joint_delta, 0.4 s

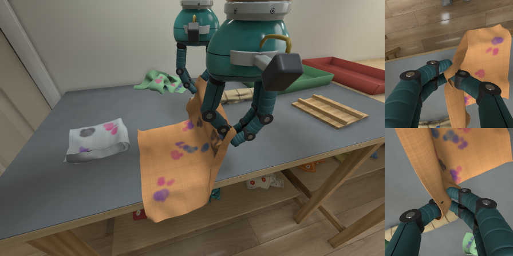R joints 97 41 -95 74 102 -72 -23, 541 -125 122, 0 0 -100, 30 96 0, 0, tips 0 -5 147, 12 5 148, -12 4 148. L joints 130 4 -121 84 -43 44 152, 359 -132 117, 0 -1 -100, 23 97 -1, 0, tips 0 5 144, 12 -4 146, -12 -6 147. Torso joints 485. Base. Head -15 38. Camera 191 -23 274, 76 -21 -62, -26 -97 0

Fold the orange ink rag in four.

R481520483503496525478500t500525485i500481490m500480490 L472450503436499513489500t500483491i500515492m500516492
